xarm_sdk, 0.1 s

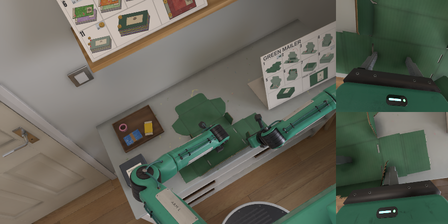R 481 -156 28, 45 0 -89, 0 -100 0, 0. L 536 25 16, 14 0 -99, 1 -100 0, 84. Base. Camera 181 282 1186, 48 -12 -87, -47 -87 -14
right.set_servo_cartesian([480.7, -156.4, 28.2, -179.8, -26.6, 0.1])
right.set_gripper_position(0)
left.set_servo_cartesian([535.9, 24.8, 15.9, -179.9, -7.8, 0.8])
left.set_gripper_position(647)
base.move(0.0, 0.0, 0.0)

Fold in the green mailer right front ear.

right.set_servo_cartesian([491.9, -137.9, 32.1, -179.7, -18.2, 0.1])
left.set_servo_cartesian([534.0, 26.0, 6.1, -179.5, -7.5, 0.2])
left.set_gripper_position(650)
base.move(0.0, 0.2, 0.0)
